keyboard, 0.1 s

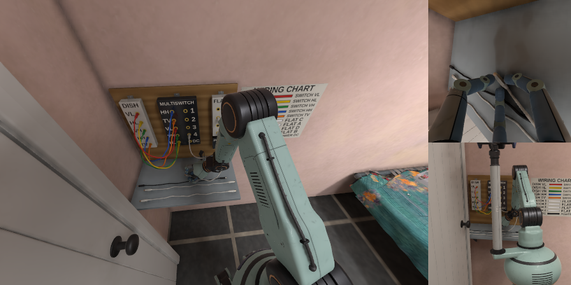R -137 683 459, -67 72 19, 69 69 -20, 20, tips 0 -18 147, 16 9 146, -16 10 147. Base. Head -25 43. Camera 1544, 0 69 73, 100 0 0

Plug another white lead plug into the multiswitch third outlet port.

> a1 r1 w1 x1 thumb 0 3 0 index -2 -1 0 middle 2 -2 1
